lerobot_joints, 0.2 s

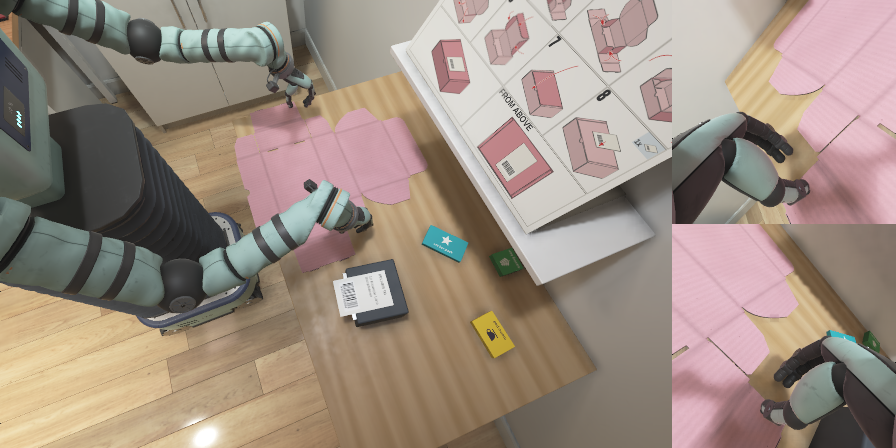R joints 32 22 -6 77 47 -92 39, 557 -282 788, -21 1 -98, 98 -2 -21, 25, tips 13 22 104, 18 57 105, 4 60 105. L joints 42 13 -24 72 42 -92 56, 567 123 788, -21 1 -98, -98 2 21, 31, tips 13 -18 104, 18 -61 105, 4 -62 105. Torso joints 271. Base. Camera 418 -537 1506, 15 36 -92, 93 -36 1
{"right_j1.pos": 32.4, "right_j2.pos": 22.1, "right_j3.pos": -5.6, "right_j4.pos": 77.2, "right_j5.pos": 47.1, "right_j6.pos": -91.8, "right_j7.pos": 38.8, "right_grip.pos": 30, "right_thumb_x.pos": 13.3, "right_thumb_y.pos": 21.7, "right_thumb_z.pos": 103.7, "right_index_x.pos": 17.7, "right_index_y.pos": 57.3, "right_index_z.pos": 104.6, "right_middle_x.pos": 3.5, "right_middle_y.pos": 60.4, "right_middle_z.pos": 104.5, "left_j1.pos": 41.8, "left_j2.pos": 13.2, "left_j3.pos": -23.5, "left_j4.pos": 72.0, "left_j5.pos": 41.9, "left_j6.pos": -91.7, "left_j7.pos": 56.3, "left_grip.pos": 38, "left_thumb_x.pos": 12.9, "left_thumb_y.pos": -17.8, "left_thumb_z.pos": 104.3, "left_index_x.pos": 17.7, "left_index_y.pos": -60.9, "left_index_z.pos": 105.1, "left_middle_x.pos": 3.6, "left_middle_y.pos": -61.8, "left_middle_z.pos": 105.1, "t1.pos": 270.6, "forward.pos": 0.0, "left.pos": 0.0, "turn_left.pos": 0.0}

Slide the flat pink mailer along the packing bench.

{"right_j1.pos": 32.5, "right_j2.pos": 22.0, "right_j3.pos": -5.7, "right_j4.pos": 77.0, "right_j5.pos": 46.9, "right_j6.pos": -91.5, "right_j7.pos": 38.7, "right_grip.pos": 34, "right_thumb_x.pos": 12.3, "right_thumb_y.pos": 17.7, "right_thumb_z.pos": 104.6, "right_index_x.pos": 17.7, "right_index_y.pos": 60.3, "right_index_z.pos": 105.6, "right_middle_x.pos": 3.5, "right_middle_y.pos": 60.3, "right_middle_z.pos": 105.0, "left_j1.pos": 41.9, "left_j2.pos": 13.2, "left_j3.pos": -23.6, "left_j4.pos": 71.6, "left_j5.pos": 41.8, "left_j6.pos": -91.2, "left_j7.pos": 56.0, "left_grip.pos": 24, "left_thumb_x.pos": 12.9, "left_thumb_y.pos": -19.8, "left_thumb_z.pos": 104.3, "left_index_x.pos": 17.7, "left_index_y.pos": -59.8, "left_index_z.pos": 105.1, "left_middle_x.pos": 3.6, "left_middle_y.pos": -60.8, "left_middle_z.pos": 105.1, "t1.pos": 270.6, "forward.pos": 0.0, "left.pos": 0.1, "turn_left.pos": 0.0}
